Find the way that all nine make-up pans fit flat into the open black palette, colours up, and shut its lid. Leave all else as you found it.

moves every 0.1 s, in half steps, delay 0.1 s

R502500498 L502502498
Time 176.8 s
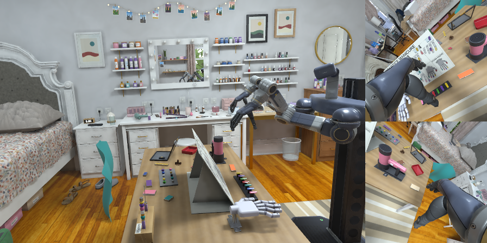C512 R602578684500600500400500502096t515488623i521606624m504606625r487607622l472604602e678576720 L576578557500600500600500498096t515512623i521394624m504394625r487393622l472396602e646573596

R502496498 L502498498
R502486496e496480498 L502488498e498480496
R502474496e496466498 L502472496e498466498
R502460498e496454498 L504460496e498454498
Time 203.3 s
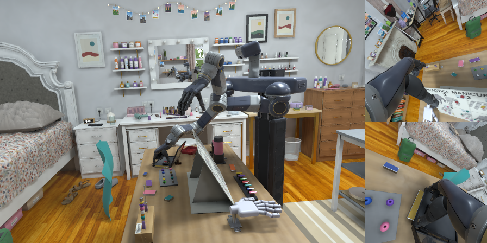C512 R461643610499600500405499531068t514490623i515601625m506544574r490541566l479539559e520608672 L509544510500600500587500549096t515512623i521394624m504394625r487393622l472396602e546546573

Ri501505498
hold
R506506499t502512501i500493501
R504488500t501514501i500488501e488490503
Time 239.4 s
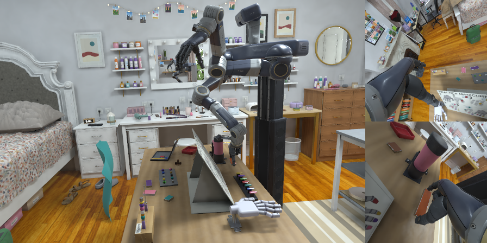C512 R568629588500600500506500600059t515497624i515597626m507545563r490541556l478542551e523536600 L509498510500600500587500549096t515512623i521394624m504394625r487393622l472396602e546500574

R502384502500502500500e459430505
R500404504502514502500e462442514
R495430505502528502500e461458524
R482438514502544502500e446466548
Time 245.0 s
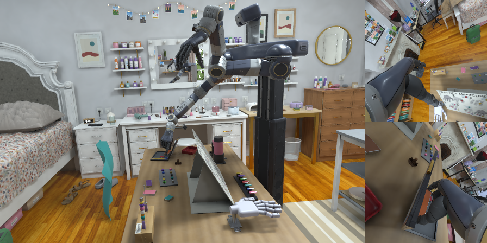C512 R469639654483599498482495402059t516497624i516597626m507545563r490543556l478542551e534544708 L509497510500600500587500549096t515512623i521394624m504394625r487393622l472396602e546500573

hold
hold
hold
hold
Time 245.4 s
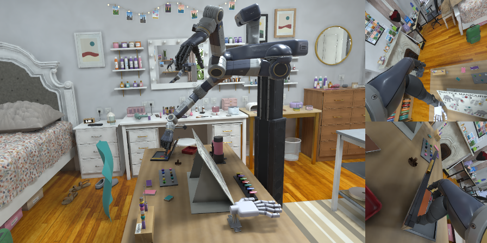C512 R469639654483599498482495402059t516497624i516597626m507545563r490543556l478542551e534544708 L509498510500600500587500549096t515512623i521394624m504394625r487393622l472396602e546500573

hold
R504504498500502504500
R506506499497504506500
R506512499
R504516500
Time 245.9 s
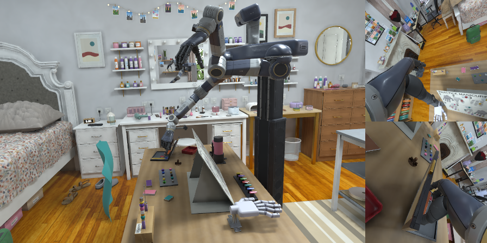C512 R469640654481598497480494402059t516497624i516597626m507545563r490543556l478542551e536546708 L508498510500600500587500549096t515512623i521394624m504394625r487393622l472396602e546500573

R504512498
R504506496
R505502495
hold
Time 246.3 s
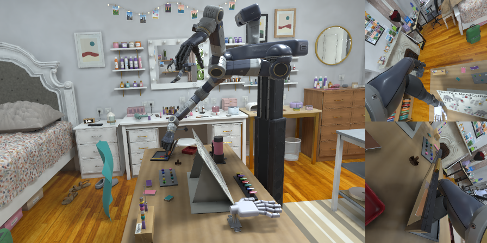C512 R469642654481598498481494402059t515497624i516597626m507545563r490543556l478542551e536547708 L508498510500600500587500549096t515512623i521394624m504394625r487393622l472396602e546500573

hold
R502502500
Rt500507501i500494501
Rt500502500i500498500
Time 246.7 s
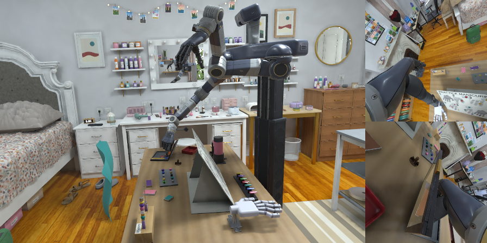C512 R470642654481598498481494402059t515497624i516597626m507545563r490543556l478542551e536547708 L508498510500600500587500549096t515512623i521394624m504394625r487393622l472396602e546500573

Rt500499500i500501500
Rt500498500i500502500
Rt500497500i500503500
hold
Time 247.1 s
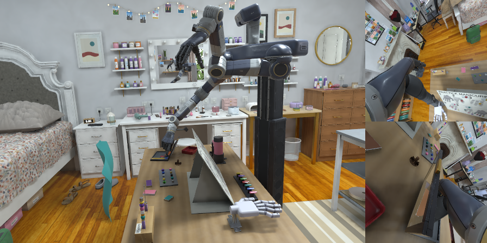C512 R470642654481598498481494402062t515495624i516599625m507545563r490543556l478542551e536547708 L508498510500600500587500549096t515512623i521394624m504394625r487393622l472396602e546500573

Rt500498500m500499504r500498504l501498502
Rm500498507l500499503
Rm500499509r500498507l501498505
Rl500499504
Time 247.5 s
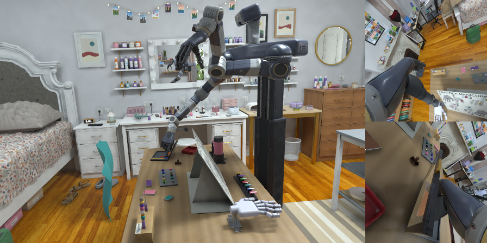C512 R470642654481598497480494402065t515492624i516601625m507543566r490541559l478541553e536547708 L508498510500600500587500549096t515512623i521394624m504394625r487393622l472396602e546500573

Rm500501504r500500504
Rr500500502l500500502
Rr500500502
Rm500500501r500500502l500500502
hold
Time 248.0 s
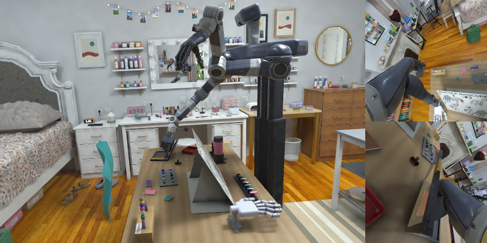C512 R470642654481598497480494402065t515492624i516601625m507544574r490540565l478540558e536547708 L508498510500600500587500549096t515512623i521394624m504394625r487393622l472396602e546500573

R502498500i499500500l501500501
R502482502502500498500
R505466509505500493500
R514466532510500483500i500499500
R524478555513500473500l500499500e470432519
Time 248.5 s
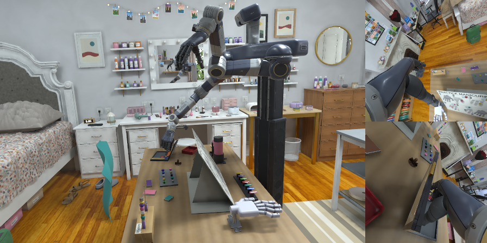C512 R470638655484599499480496402065t515492624i515601625m507544574r490541566l479540559e535543710 L508498510500600500587500549096t515512623i521394624m504394625r487393622l472396602e546500573

R524496553513500475500
R518506538510500483500
R510508519505500491500
hold
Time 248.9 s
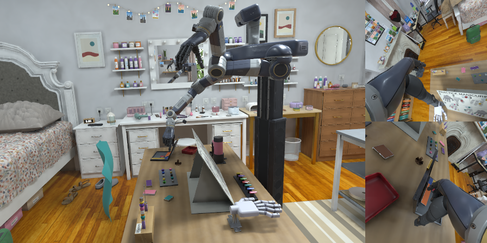C512 R475636666501600508480508402065t515492624i515600625m507544574r490540566l479539559e530534712 L508498510500600500587500549096t515512623i521394624m504394625r487393622l472396602e546500573

hold
R502500500
hold
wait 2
R502508498
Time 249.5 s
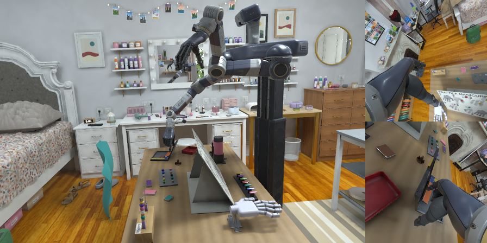C512 R475636666501600508481509402065t515492624i515600625m507544574r490540566l479539559e530534712 L508498510500600500587500549096t515512623i521394624m504394625r487393622l472396602e546500573

R504514498
R504514498
R502510498
R496506500
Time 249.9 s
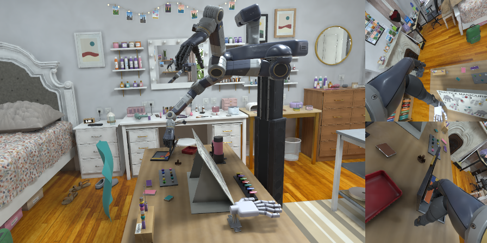C512 R475638666501600508480509402065t515492624i515600625m507544574r490540566l479539559e530537711 L508498510500600500587500549096t515512623i521394624m504394625r487393622l472396602e546500573

R494504501
R496504498
hold
R502502502
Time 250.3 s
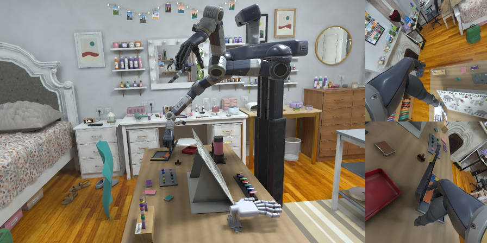C512 R474639666501600508481508402065t515492624i515601625m507544574r490540566l479539559e529537710 L508498510500600500587500549096t515512623i521394624m504394625r487393622l472396602e546500573

R503500506
R502500500
R503500494
R505500495
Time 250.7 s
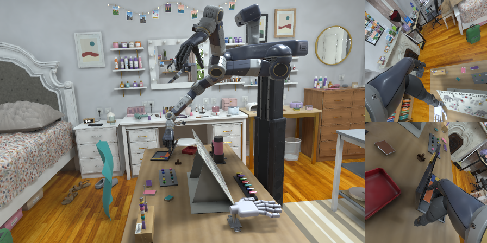C512 R474639666501600508480509402065t515492624i515601625m507544574r490540566l479539559e530537710 L508498510500600500587500549096t515512623i521394624m504394625r487393622l472396602e546500573

R508494499
R508482501e497472512
R506474503
R504480500
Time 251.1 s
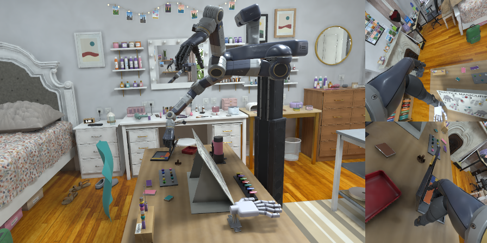C512 R475637666501600508480509402065t515492624i515601625m507544574r490540566l479539559e530535711 L508498510500600500587500549096t515512623i521394624m504394625r487393622l472396602e546500573

hold
R502500500
hold
hold
hold
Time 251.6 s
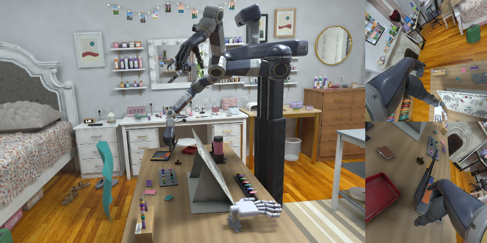C512 R475635666501600508480509402065t515492624i515601625m507544574r490540566l479539559e530533712 L508498510500600500587500549096t515512623i521394624m504394625r487393622l472396602e546500573

R502484498500496500500t500506500i500494500
R502466498500488500500t500514500i500487500
R504448498500472500500t500513500i500488500
R506438499498456500500t500512500i500488500e482456502
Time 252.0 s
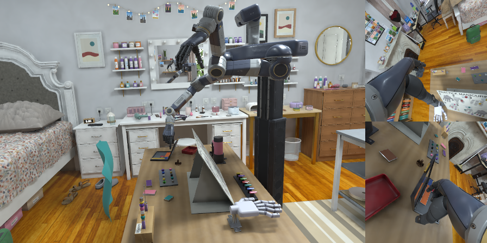C512 R475630666501600509487509401050t515502624i515590625m507544574r490540566l479539559e530531713 L508498510500600500587500549096t515512623i521394624m504394625r487393622l472396602e546500573

R509430495498446500500t500504500i500496500e474452497
R511426491498440500500t500509500i500492500m500500498r500500498l500501498e471450493
R520424486498438498500t500501500i500499500m499500500r500499500l500501500
R526426481498438498500t500505500i500494500m500500499r500500499l501500500
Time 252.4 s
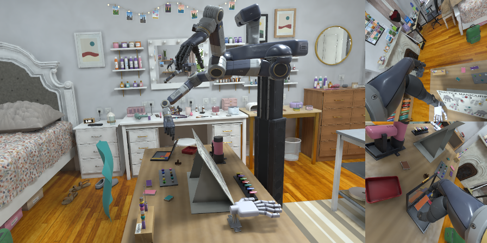C512 R477614665498600507529507404035t515512624i515581625m507544573r490540565l479539558e525521713 L508498510500600500587500549096t515512623i521394624m504394625r487393622l472396602e546500573

R533434478498438498500t500501500i500501500m500500501r500500501l500500501e479452490
R540440470498438498500t500501500i500501500e476452485
R551450464500438498500t500499500i500502500e476456483
R557462458500438498500e474466479
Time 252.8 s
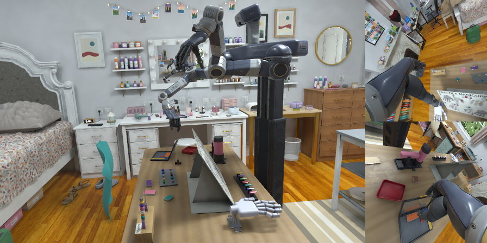C512 R484599659496600504569506428034t515513624i515581625m506544574r490540566l478539559e521512711 L508498510500600500587500549096t515512623i521394624m504394625r487393622l472396602e546500573

R561476457498440498500e473476475
R564488453498440498500e467482468
R566500453500438498500e464494464
R564508453500438498500e461500455
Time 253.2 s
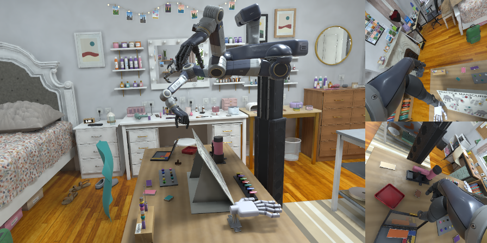C512 R497594649495600501595505468034t515513624i515581625m506544574r490540566l478539559e515506706 L508497510500600500587500549096t515512623i521394624m504394625r487393622l472396602e546500573

R562522455500440496500e456510447
R559534457500440498500e458516443
R553546462500438498500e457522435
R546558467500438498500e458530425
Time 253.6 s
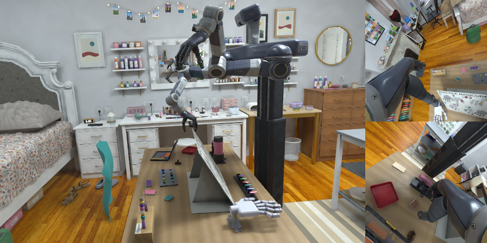C512 R510600639497600500599503514034t515513624i515581625m506544574r490540566l478539559e506509695 L508498510500600500587500549096t515512623i521394624m504394625r487393622l472396602e546500573

R537566474500438498500e465538421
R529572479500440498500e471542418
R522576484500440498500e481548423
R518578488500438498500e493560437
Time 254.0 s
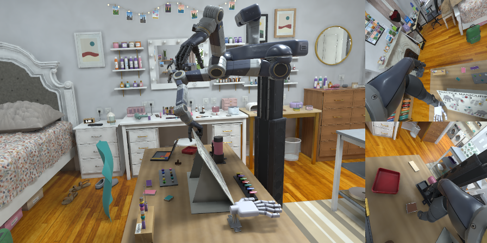C512 R517615634499600499582501558034t515513624i515581625m506544574r490540566l478539559e498518678 L508498510500600500587500549096t515512623i521394624m504394625r487393622l472396602e546500574

R513578491502438500500e499556439
R509576495502440500500e504554444
R506564497500450500500e510548463
R504548498500464500500e509534473
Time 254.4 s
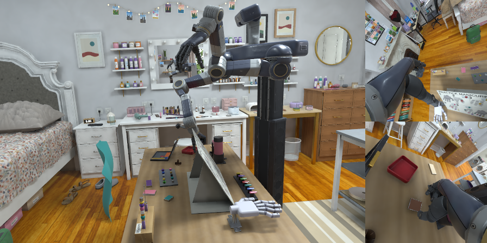C512 R519632633501600500547500588034t515513624i515581625m506544574r490540566l478539559e498532664 L508498510500600500587500549096t515512623i521394624m504394625r487393622l472396602e546500574

R502526498500480502500
R502510500
R502502500
hold
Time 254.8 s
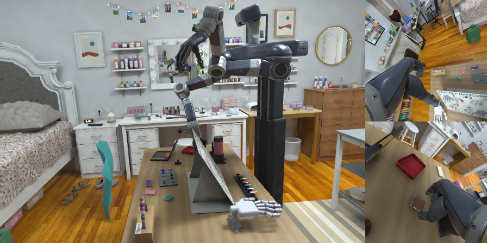C512 R519636632500600500536500593034t515513624i515581625m506544574r490540566l478539559e499537660 L508498510500600500587500549096t515512623i521394624m504394625r487393622l472396602e546500573

hold
R500512500
R498524500
R500530500500498500500
R500530500
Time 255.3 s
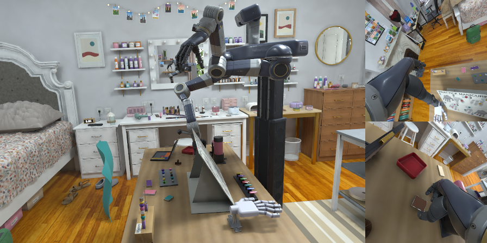C512 R519639632500600500536500593034t515513624i515581625m506544574r490540566l478539559e500538659 L508498510500600500587500549096t515512623i521394624m504394625r487393622l472396602e546500573

R500526500
R500518500
R502510500
hold
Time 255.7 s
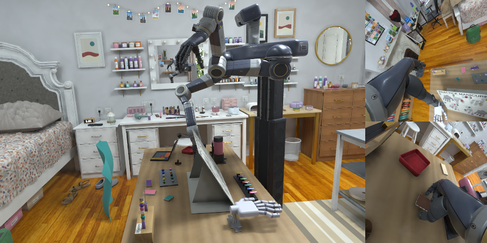C512 R519644633500600500535500594034t515513624i515581625m506544574r490540566l478539559e501541658 L508498510500600500587500549096t515512623i521394624m504394625r487393622l472396602e546500573

hold
Rt500504500i500496500
Rt500512500i500488500
R502502498t500512500i500488500
Rt500503500i500497500
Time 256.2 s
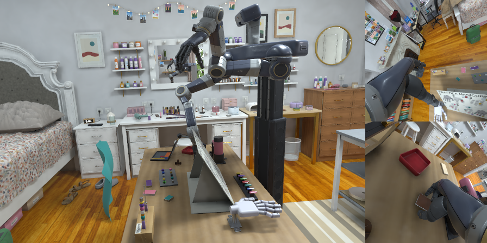C512 R519644633500600500535500594028t515517624i515576625m506544574r490540566l478539559e501542658 L508498510500600500587500549096t515512623i521394624m504394625r487393622l472396602e546500573

R502504500t500505499i501494499m500500498r500500498l501500498
R502504500t500507498i501492498m500500497r500500497
Rt501509498i501491498m500500497r500500497l501500497
Rm500500497r500500497
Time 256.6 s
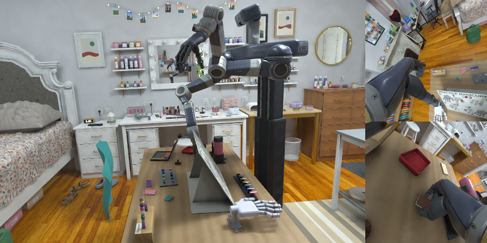C512 R519644633500600500535500594021t515522624i515572625m506544572r490540564l479539558e501542658 L509498510500600500587500549096t515512623i521394624m504394625r487393622l472396602e546500573

R502502498500500500500m500500497r500500497l500500498
Rm500500497r500500497l500500498
Rm500500497r500500497l500500498
R502502500
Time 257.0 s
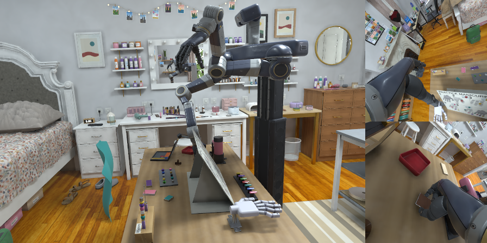C512 R519644632500600500535500594021t515522624i515572625m507544567r490540559l479540554e501542658 L508498510500600500587500549096t515512623i521394624m504394625r487393622l472396602e546500573

Rt500508499m500500497r500501497l500501498
R502500500
R500486500500504500500
R500468500500508500500m500501498r499501499l500501499
R500454500500522500500
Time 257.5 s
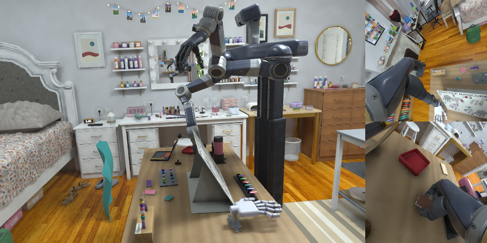C512 R519643632500600500536500593021t515522624i515572625m507544565r490541557l478541552e501541658 L508498510500600500587500549096t515512623i521394624m504394625r487393622l472396602e546500573

R498444502502538500500e489462541
R494434501502550498500r500502499l500501499e492460551
R488428503500556496500e499460564
R479428506500558496500e503460565
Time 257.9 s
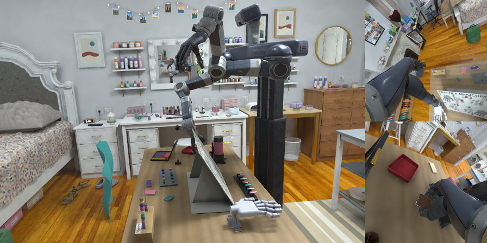C512 R517628633501600501563499577021t515522624i515572625m507545563r490542556l478542551e499533671 L508498510500600500587500549096t515512623i521394624m504394625r487393622l472396602e546500573

R471432507500558498500
R461438506500558498500
R453444509500558496500
R444454512500556496500e513474544
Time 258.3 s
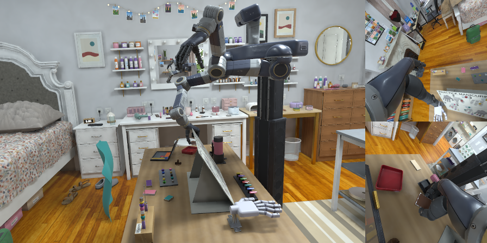C512 R511615634503600500588498548021t515522624i515572625m507545563r490543556l478542551e501527681 L508498510500600500587500549096t515512623i521394624m504394625r487393622l472396602e546500573

R438462513500556498500e512478536
R432472512498558498500e513488530
R428480514498558498500e512496521
R426488516498558500500e508500515
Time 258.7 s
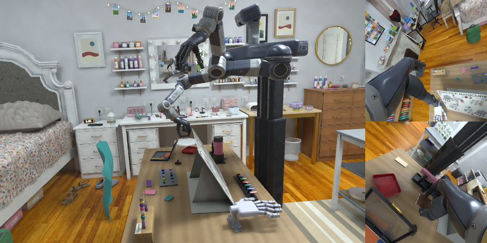C512 R497606637505600497600495506021t515522624i515572625m507545563r490543556l478542551e505524689 L508498510500600500587500549096t515512623i521394624m504394625r487393622l472396602e546500573

R428496514498556500500e509504511
R428502514498556500500e504510502
R428506514498558498500e502512498
R428512514498558500500e499516494
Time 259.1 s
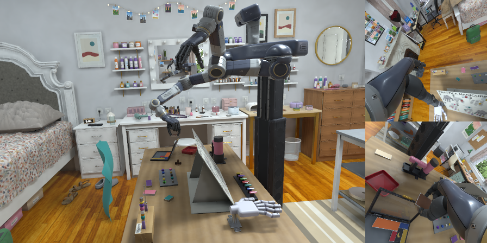C512 R480605640505600494593493463021t515522624i515572625m507545563r490543556l478542551e507526691 L508497510500600500587500549096t515512623i521394624m504394625r487393622l472396602e546500574

R430520514498556500500e501518490
R434530512498556502500e499522488
R438540511498558502500e503526488
R444550512498558502500
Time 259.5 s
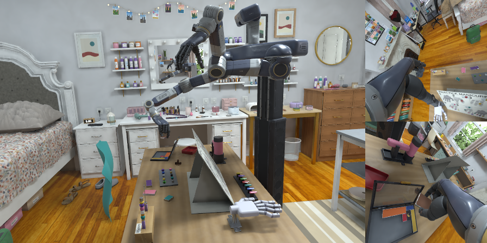C512 R464609643503600491568491427021t515522624i515572625m507545563r490543556l478542551e507531689 L508498510500600500587500549096t515512623i521394624m504394625r487393622l472396602e546500573

R452558511498556502500
R465566506498556502500
R473572505500558502500
R481574504500558504500e529538511
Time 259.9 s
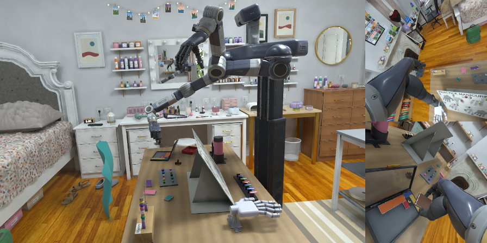C512 R453621645499599489531490405021t515522624i515572625m507545563r490543556l478542551e509540686 L508498510500600500587500549096t515512623i521394624m504394625r487393622l472396602e546500573

R490572501498554504500e533536514
R496560500498544504500
R500544498500532504500
R502524498500516502500
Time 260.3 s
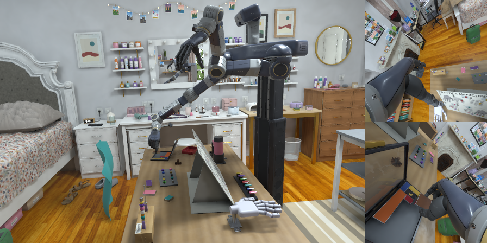C512 R450637646493599489489488401021t515522624i515572625m507545563r490543556l478542551e517550688 L508498510500600500587500549096t515512623i521394624m504394625r487393622l472396602e546500573

hold
hold
R502500498502500502500
hold
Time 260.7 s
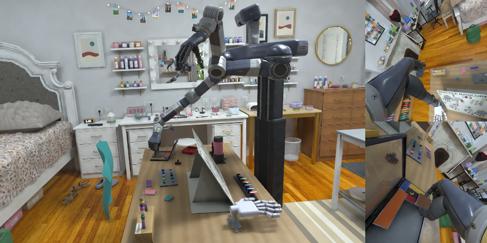C512 R450639646492599489485488402021t515522624i515572625m507545563r490543556l478542551e518551689 L508498510500600500587500549096t515512623i521394624m504394625r487393622l472396602e546500573

R502500500
hold
hold
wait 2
R498502498500502502500
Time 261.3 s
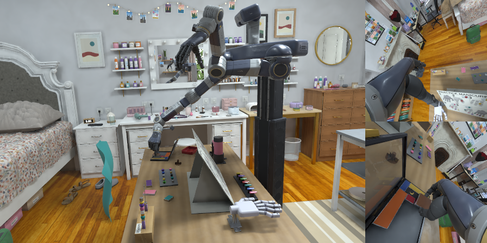C512 R450639646491599490485489402021t515522624i515572625m507545563r490543556l478542551e518550689 L508498510500600500587500549096t515512623i521394624m504394625r487393622l472396602e546500573

R496506496502502504500
R498512496
R502514498
R506510499
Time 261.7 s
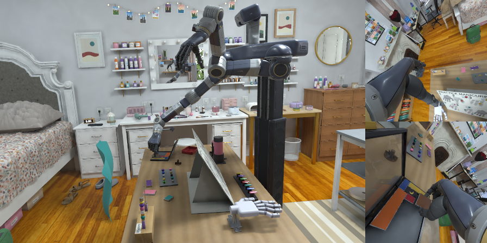C512 R449640646489599491484489402021t515522624i515572625m507545563r490543556l478542551e518551688 L508498510500600500587500549096t515512623i521394624m504394625r487393622l472396602e546500573

R506504497
hold
hold
hold
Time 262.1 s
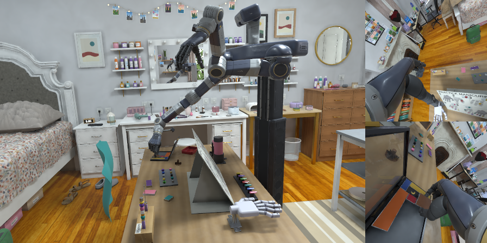C512 R450641646489599491484489402021t515522624i515572625m507545563r490543556l478542551e519552688 L508498510500600500587500549096t515512623i521394624m504394625r487393622l472396602e546500573

Rt501504499i501496499
Rt500501500i500499500
Rt500498500i500502500
Rt500497500i500503500
hold
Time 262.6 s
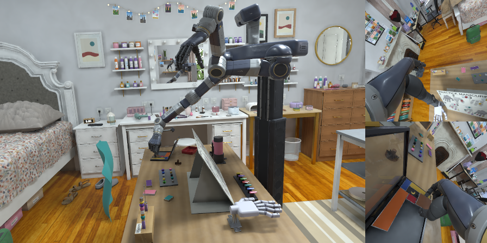C512 R450641645489599491484489402023t515520624i515573625m507545563r490543556l478542551e519552687 L508498510500600500587500549096t515512623i521394624m504394625r487393622l472396602e546500573

Ri500501500m500500502r500499501l500499501
Rm500499506r500499502l501498504
Rr500498506l500499503
Ri500501500m500500506r500499504l501498505
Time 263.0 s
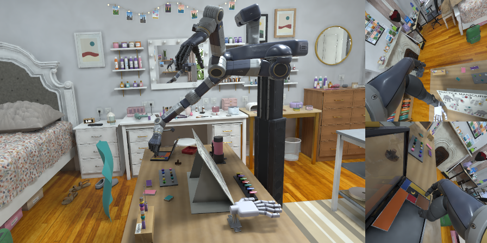C512 R450641645489599491484489402026t515518624i515575625m507544567r490542558l478541553e519552688 L508498510500600500587500549096t515512623i521394624m504394625r487393622l472396602e546500573

Rm500500505r500499507l500500503
Rm500500505l500500503
Rr500499503l500500502
Rr500500501
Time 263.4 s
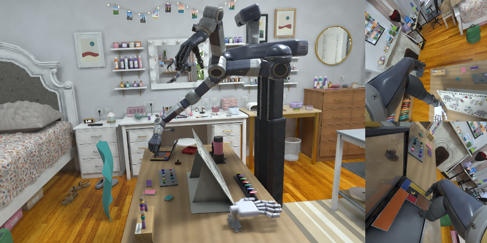C512 R450641646489599491484489402026t515518624i515576625m507544573r490540565l478540557e518552687 L508498510500600500587500549096t515512623i521394624m504394625r487393622l472396602e546500573

R502492498t500494500i500505500
R504476498500496502500l501500501
R504456502502484500500
R508438503502470498500e476454517
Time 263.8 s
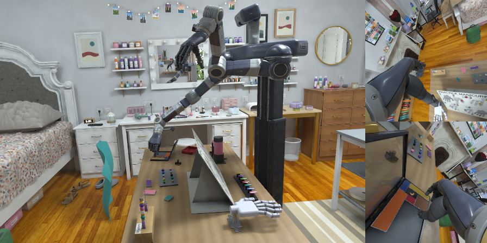C512 R450639645489599491485489402032t515514624i515580625m507544574r490540566l478540558e519551690 L508498510500600500587500549096t515512623i521394624m504394625r487393622l472396602e546500573

R516424504502458498500l500499501e474444519
R530416505502448498500e476442519
R545418509502444498500e483442524
R559426513504444498500
